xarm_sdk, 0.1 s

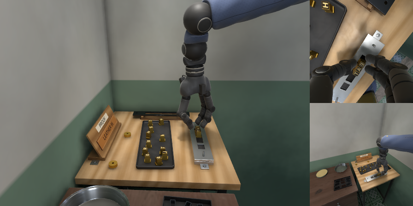R 838 -317 52, -6 -5 -100, -48 -87 7, 19, tips 0 -22 176, 15 19 178, -15 19 178. Base. Camera 530 341 406, 56 -75 -36, -80 -59 -1
arm.set_servo_cartesian([838.3, -317.0, 51.6, 176.2, 1.6, -28.8])
arm.set_gripper_position(105)
arm.move_thumb(0.0, -22.4, 176.5)
arm.move_index(15.2, 18.6, 177.9)
arm.move_middle(-15.2, 19.4, 178.4)
base.move(0.0, 0.0, 0.0)

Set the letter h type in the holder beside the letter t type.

arm.set_servo_cartesian([864.8, -313.3, 62.6, 176.7, 0.9, -34.0])
arm.set_gripper_position(96)
arm.move_thumb(0.0, -20.6, 177.4)
arm.move_index(15.2, 18.8, 177.8)
arm.move_middle(-15.2, 18.8, 178.4)
